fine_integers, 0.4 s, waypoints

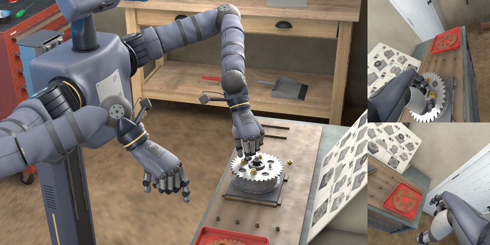R 460 -323 1102, 0 0 -100, 100 0 0, 56, tips 15 -1 125, 15 95 126, 6 44 74, -10 40 65, -22 39 59. L 507 77 973, 0 0 -100, -72 70 0, 11, tips 15 -28 124, 15 -65 125, 6 -43 74, -10 -40 66, -22 -39 59. Base. Camera 939 -1208 1826, -38 79 -48, 91 42 -4
45958,-32317,110205,22204,22181,41,5588,1518,-136,12459,1469,9518,12559,634,4387,7383,-992,3983,6546,-2172,3868,5909,50664,7679,97335,12204,-28928,-15,1081,1528,-2837,12403,1495,-6508,12524,641,-4328,7404,-1033,-4028,6555,-2180,-3917,5910,0,0,0

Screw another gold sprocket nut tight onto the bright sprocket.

45956,-32332,110205,22206,22180,43,5623,1514,-135,12457,1477,9556,12559,636,4360,7313,-994,3986,6560,-2121,3835,5861,50675,7645,96648,12076,-28981,-19,420,1528,-3237,12403,1594,-5942,12530,635,-4339,7407,-993,-4048,6542,-2159,-3912,5911,0,-3,1
